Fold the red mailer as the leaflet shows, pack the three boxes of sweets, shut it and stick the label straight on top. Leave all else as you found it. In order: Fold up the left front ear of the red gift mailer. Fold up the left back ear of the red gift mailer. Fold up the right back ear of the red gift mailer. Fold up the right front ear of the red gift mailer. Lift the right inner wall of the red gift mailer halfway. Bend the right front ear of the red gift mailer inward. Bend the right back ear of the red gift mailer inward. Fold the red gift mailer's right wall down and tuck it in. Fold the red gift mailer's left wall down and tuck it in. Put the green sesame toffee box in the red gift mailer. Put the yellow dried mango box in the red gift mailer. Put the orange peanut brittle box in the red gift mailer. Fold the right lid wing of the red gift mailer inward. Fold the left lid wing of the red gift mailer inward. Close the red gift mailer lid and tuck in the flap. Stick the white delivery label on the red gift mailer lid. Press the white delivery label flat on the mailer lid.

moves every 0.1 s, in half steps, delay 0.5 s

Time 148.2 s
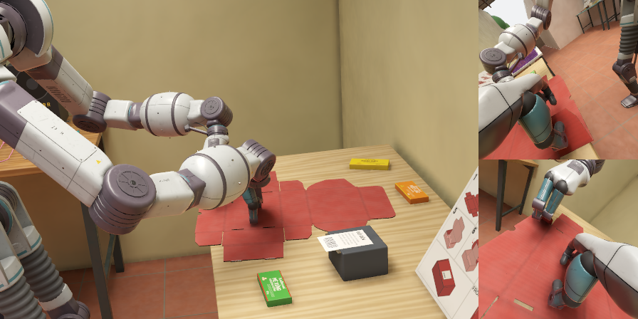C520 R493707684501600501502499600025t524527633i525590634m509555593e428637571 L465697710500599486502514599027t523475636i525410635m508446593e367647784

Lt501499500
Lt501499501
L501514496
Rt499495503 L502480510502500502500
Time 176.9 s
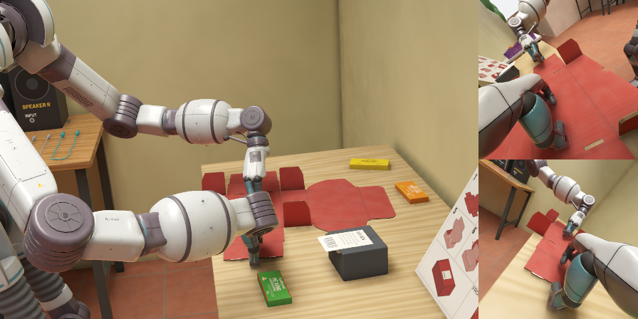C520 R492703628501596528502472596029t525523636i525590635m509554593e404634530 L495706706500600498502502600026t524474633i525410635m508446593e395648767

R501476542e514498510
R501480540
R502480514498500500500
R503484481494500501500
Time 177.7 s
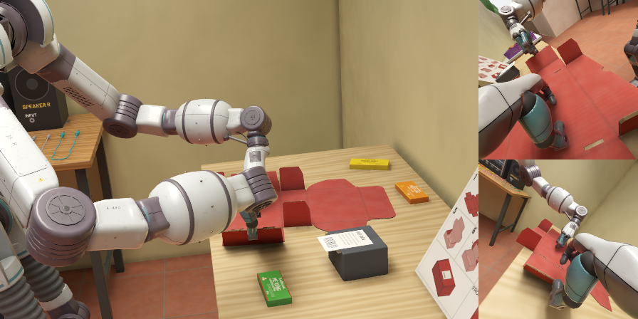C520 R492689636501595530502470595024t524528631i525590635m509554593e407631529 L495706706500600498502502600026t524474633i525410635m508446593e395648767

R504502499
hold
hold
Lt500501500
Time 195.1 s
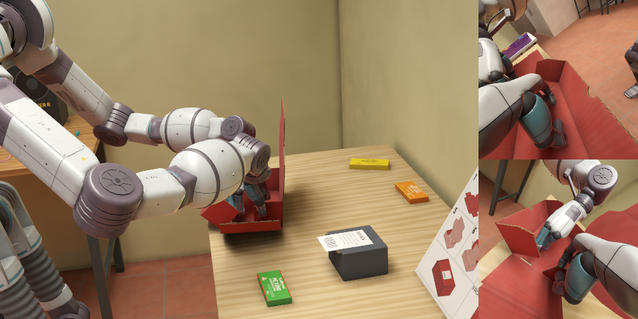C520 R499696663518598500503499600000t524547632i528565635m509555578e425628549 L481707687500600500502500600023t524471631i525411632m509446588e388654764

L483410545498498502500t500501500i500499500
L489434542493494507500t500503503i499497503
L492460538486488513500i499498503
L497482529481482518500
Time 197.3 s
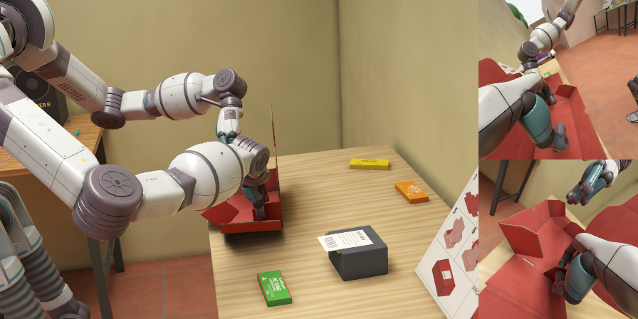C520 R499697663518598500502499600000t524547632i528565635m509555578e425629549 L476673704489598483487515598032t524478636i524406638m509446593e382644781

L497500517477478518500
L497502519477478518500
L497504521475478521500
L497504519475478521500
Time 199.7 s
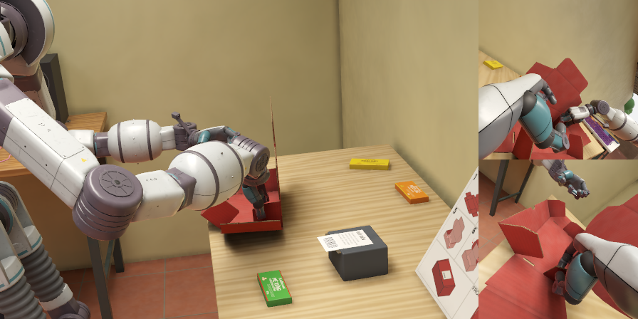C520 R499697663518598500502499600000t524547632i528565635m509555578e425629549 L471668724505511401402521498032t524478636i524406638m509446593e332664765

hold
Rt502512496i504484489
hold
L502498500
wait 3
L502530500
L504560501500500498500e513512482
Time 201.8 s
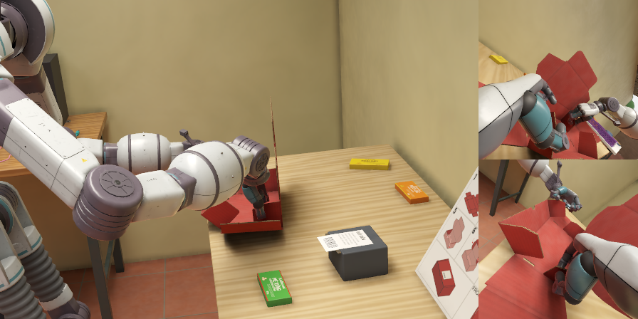C520 R499697663518598500502499600000t524546632i528565635m509555578e425629549 L477682724504510401403524498033t524479636i524406638m509446593e341668758

L549512500500498512500
L545520500500498514500e539490512
L540524499499498516500t497499500e533488515
L534528498499496520500t496499500e524490512
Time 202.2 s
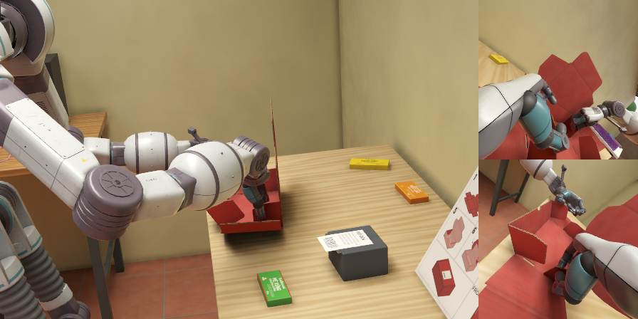C520 R499697663518598500502499600000t524546632i528565635m509555578e425629549 L484681723505510401402521498033t524479636i524406638m509446593e347668759

L522524488499490518500t495499500
R500512498t501509498i503488492 L507516481500484514500t493499500
R504504499t500503499i501496497 L499510482499486508500t498500500
R508498499t500499500i500501500 Lt501501500i498497501
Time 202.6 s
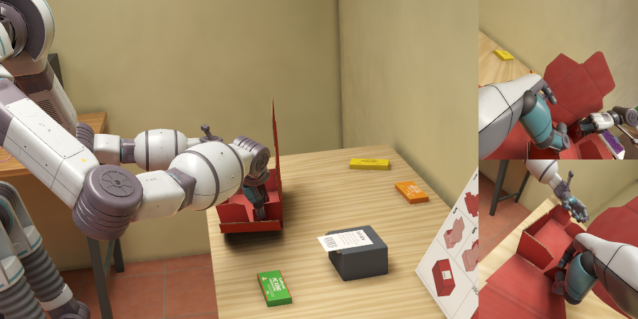C520 R499697663518598500503499600000t524546632i528565635m509555578e425629549 L494683723504510401401511497032t526478636i524406638m509446593e355666761

R510498500 Lt503501500
R508492501500502500500 Li497498501
R502458502 Lt501500500i497497501
R500420498t500498500i500502500
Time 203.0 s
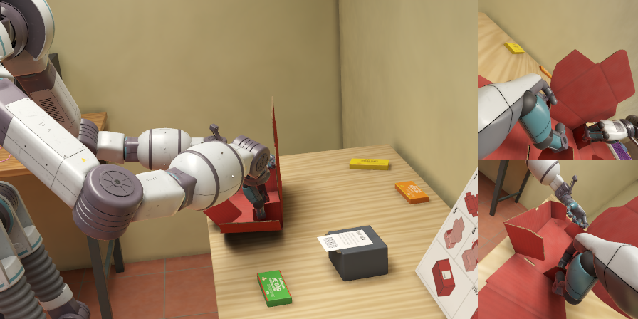C520 R499697663518598500503499600000t524546633i528565635m509555578e425629549 L499687722509510401401498490031t522478636i525408637m509446593e356665763

R498406486500500502500t500494500i499506500m500500502 Li496496501
R495416470503498506500t500490500i498512500m500499507e503462461
R492438443510498510500t500488502i498513500e484470442
R488460417517498513500t500491501i499511500m500500507e461482430
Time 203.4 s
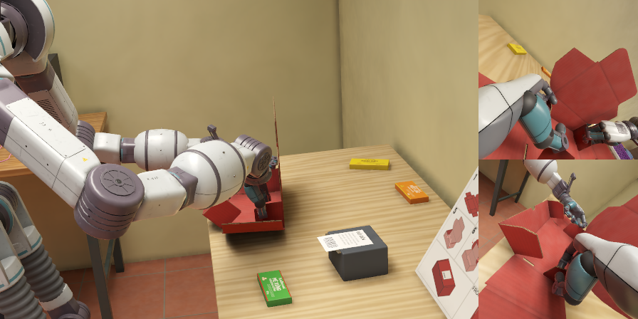C520 R500696663518598500503499600000t524545633i528566635m509555578e425629549 L499687720512510401401498487032t523478637i525407638m509446593e354665762

R483476403519498515500t500495500m500500507e449492426
R483482401519498517500t500499499m499500507e447492430 L500512498i496496500
R485498401517498517500t500501500
R489508400517498515500 Li496496500
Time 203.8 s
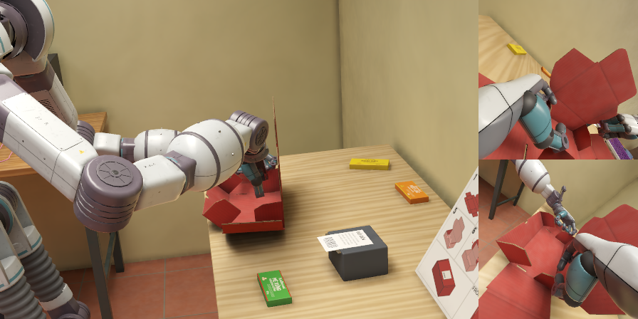C520 R499678660517598501503498600004t524540633i527572635m509555581e427622543 L499686721512510401401498487032t524478637i524407638m509446593e354665762

R494532406512500510500t500501500m500500501
R497552413509500505500 Li497495500
R499566421507500503500
R500566429504500501500e467512483
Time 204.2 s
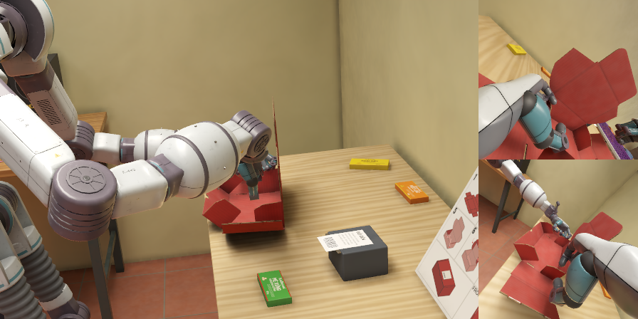C520 R495670642508599514502486599017t524531633i526583635m509554590e417618528 L499686720512510401401498487032t524478637i524406639m509446593e354665762

R503542457502500500500e482504489
R504516485 Li496495501
hold
hold
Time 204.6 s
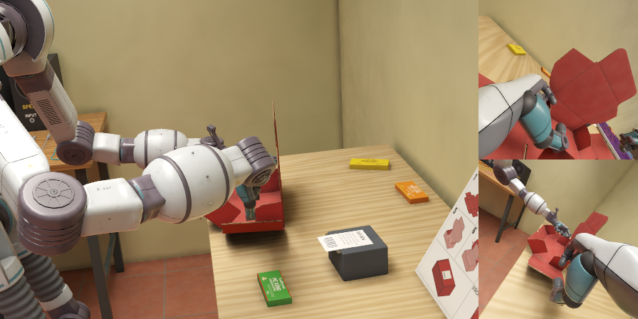C520 R492675622501597524503476597016t524532634i526583635m508554593e405620519 L499686720512510401401498487032t524478637i524406638m509446593e354665762

hold
hold
hold
hold
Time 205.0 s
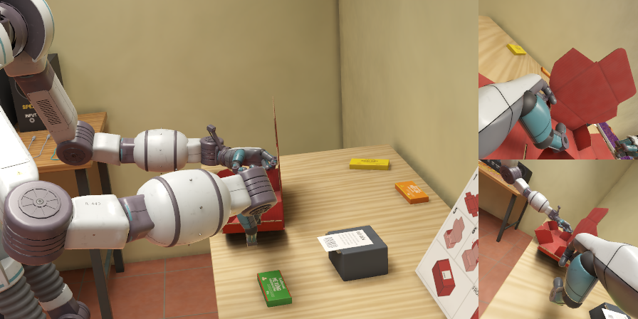C520 R491684612501596527503473596016t524532633i526583635m508554593e400622516 L499686720512510401401498487032t524478637i524406638m509446593e354666762

R480470528493502497500 L500512500500502510500
R459442558486502492500 L502510500499502516500
R455444583484500491500 L500508500497500521500
R460470596486500490500 L500508500497500521500
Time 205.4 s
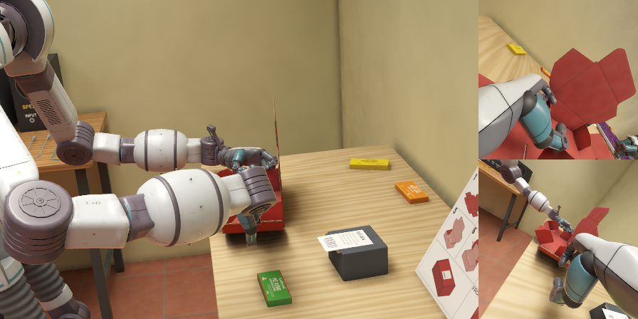C520 R491684612501597526503474596016t524532633i526583635m508554593e401622516 L499686720512510401401498487032t524478637i524405638m509446593e354666762

R466486607486502492500 L502508500499500520500
R470488609486502492500e546504541 L504508499499500520500i497496500
R468490609486502490500 L502508500499500518500
R470492607486502490500 L502508500499502518500
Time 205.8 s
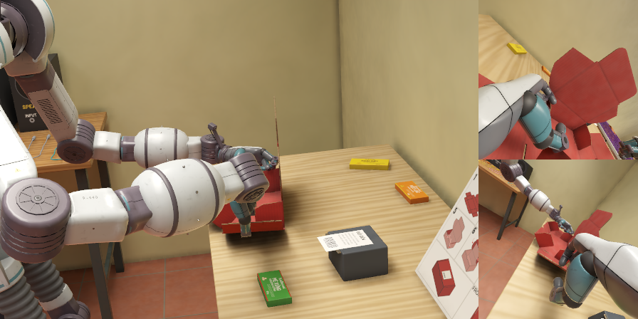C520 R487678618504598521503479598016t524532633i526583635m508554593e400619514 L499686720511511401401495488032t524478637i524406638m509446593e355664764

R474508606488500492500 L502506500498502525500
R482516596491500493500 L504504499499500527500
R490516559 L502506500499500518500i496495501
R497506519
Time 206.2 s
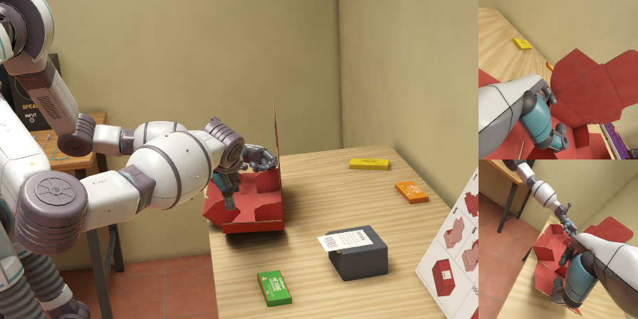C520 R479673639511599510503490599016t524532633i526583635m508554593e408619520 L499685720511513401402484487032t524478637i524406638m509446593e354661770

L497510496
Li496493501
hold
Li496494501
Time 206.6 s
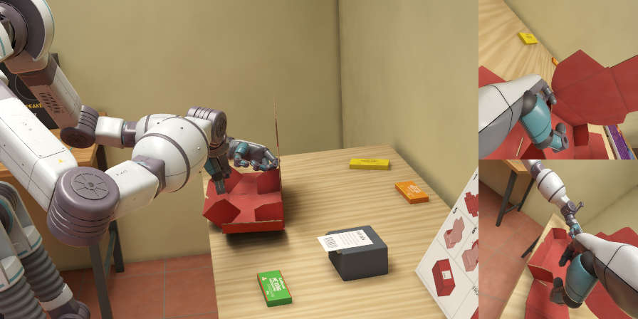C520 R474674661517599500504499600016t524532633i526583635m508554593e418624534 L500684721509514401405471487032t524478637i524407638m509446593e356656777

hold
hold
hold
Li496494501
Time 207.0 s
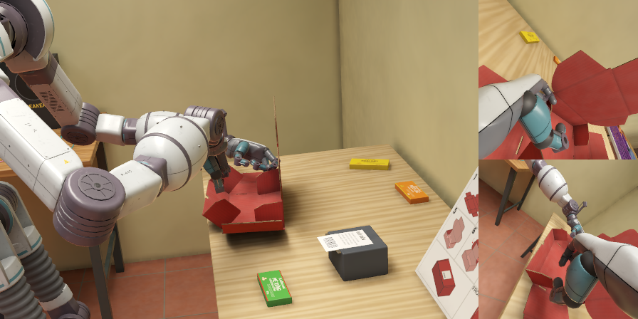C520 R474674663518598500504499600016t524532633i526583635m508554593e419625536 L500684720509515401406469487032t524478637i524406638m509446593e356655778

hold
R500504502
hold
hold
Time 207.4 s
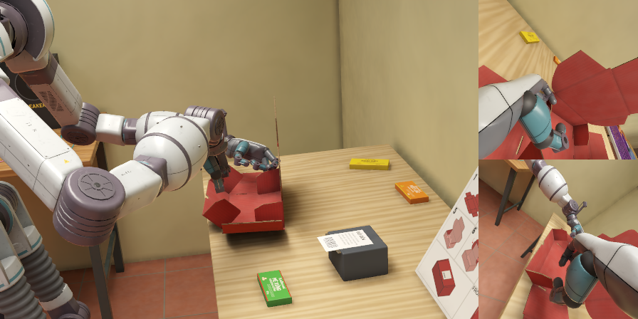C520 R474674664518598500504499600016t524532633i526583635m508554593e419625536 L500683721509515401406469487032t524478637i524406638m509446593e356655778

hold
R502526500
R502550500
R500562502
R502556502
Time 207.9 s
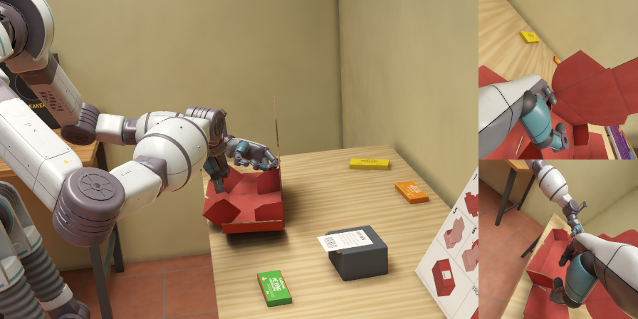C520 R474675664518598500504499600016t524532633i526583635m508554593e419625536 L500683721509515401406469487032t524478637i524406638m509446593e356655778

R502546502 Li496493500
R504532501
R504518499
hold
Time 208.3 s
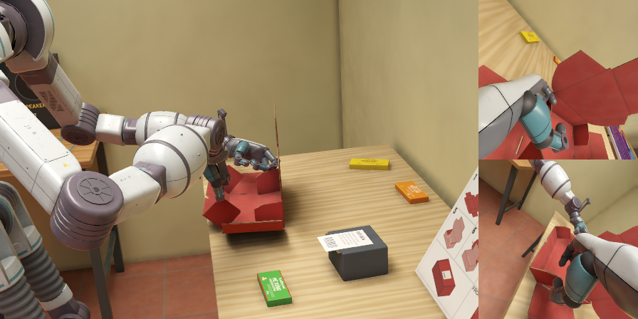C520 R473682663517598500504499600016t524532633i526583635m508554593e417627537 L500684721509515401406469487032t524478637i524406639m509446593e356655778

hold
Rt500502500i500498500
Rt500505500i500495500
hold
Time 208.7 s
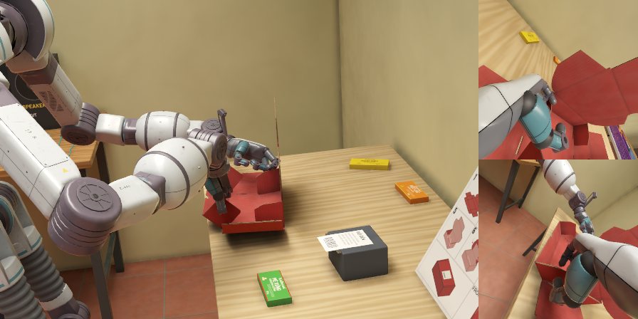C520 R474690664518598500504499600016t524532633i526583635m508554593e415631538 L500683721509515401406469487032t524478637i524406638m509446593e356655778

Ri500495500
Rt500502500i500495500
Ri501495500 Li496494501
Rt500502500i501495500
Rt500503500i501495500
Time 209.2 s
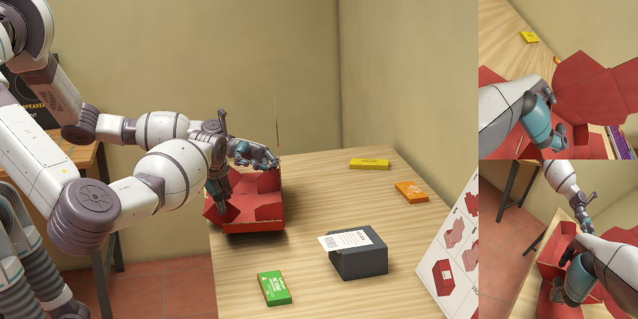C520 R474690664518598500504499600012t524535634i526580635m508554593e415631538 L500683721509515401406469487032t524478637i524406638m509446593e356655778

Rt500504500i500495500
Rt500504500i500495500
Rt500504500i500495500
Rt500504500i500496500
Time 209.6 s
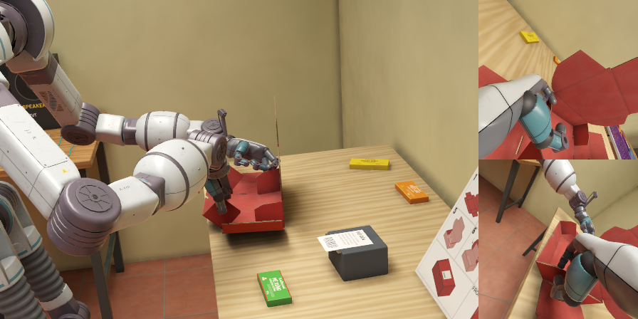C520 R474690664518598500504499600006t524538634i527575636m508554593e415631538 L500683721509515401406469487032t524478637i524406638m509446593e356655778

Rt500500499i500499499
Rt501503498i501497498m500500499
R502502502t501508495i501493495m500499496
R513504502t502513493i502489493
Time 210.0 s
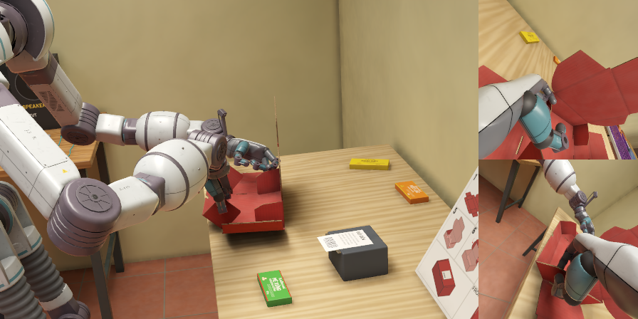C520 R474690664518598500504499600000t524542634i527569636m508554593e415631538 L500683721509515401406469487032t524478637i524406638m509446593e356655778

R523504502t501511495i502492495m500500496
R535508500t501512495i502491496m500500496
R540514499t501513494i502490495 Li496494501
R540520499t501514494m500500496
R538528497i500489494m500500496
